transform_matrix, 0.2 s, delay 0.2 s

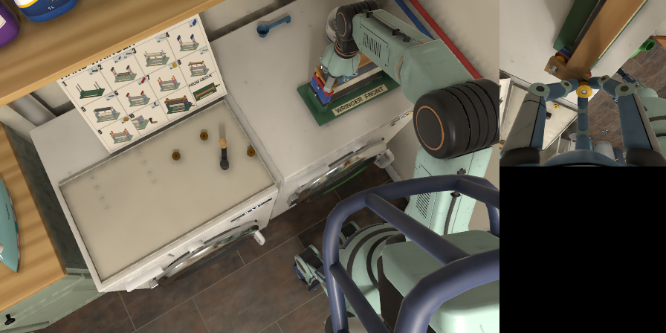R 465 -115 198, 1 0 -100, -100 -4 -1, 20, tips 0 -16 145, 17 8 145, -17 10 145. Base. Camera 125 349 1125, 25 -15 -96, -51 -86 0
matrix: 0.041 -0.999 0.009 0.465 -0.999 -0.041 0.002 -0.115 -0.002 -0.009 -1.000 0.198; gripper: 0.020; thumb: 0.000 -0.016 0.145; index: 0.017 0.008 0.145; middle: -0.017 0.010 0.145
base: 0.000 0.000 0.000

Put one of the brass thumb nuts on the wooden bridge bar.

matrix: 0.324 -0.946 0.005 0.463 -0.946 -0.324 -0.002 -0.115 0.004 -0.004 -1.000 0.199; gripper: 0.028; thumb: 0.000 -0.020 0.145; index: 0.019 0.010 0.145; middle: -0.019 0.011 0.145
